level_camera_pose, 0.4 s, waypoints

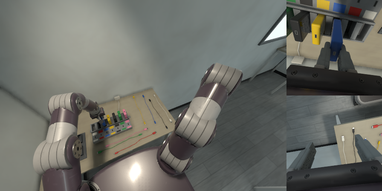R 341 651 390, 0 100 0, -92 0 -39, 94. L -347 766 437, -9 97 21, -91 0 -41, 22. Base. Camera 917, 0 75 66, 100 0 0
R585663347500600500408500461094 L413692359491597521409500459022 B500500500

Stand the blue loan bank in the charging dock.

L413702359491597522409500459000
